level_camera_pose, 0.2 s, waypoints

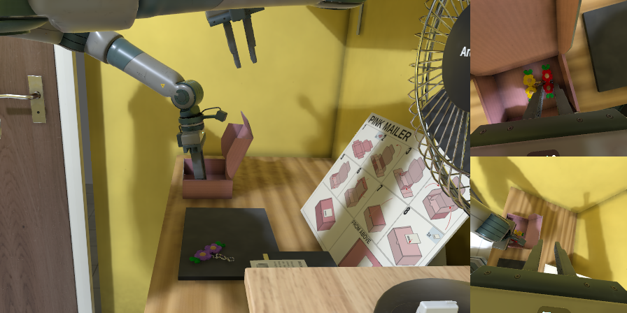R 28 46 977, 25 85 45, 93 -34 12, 30. L -74 398 992, 17 98 0, -3 0 -100, 27. Base. Camera 416, 1 30 96, 100 -5 0
R507511494525585545593466512030 L482599498517598500497500400027 B500500500

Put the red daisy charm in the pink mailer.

R507512494 L482600498517598500497500400027
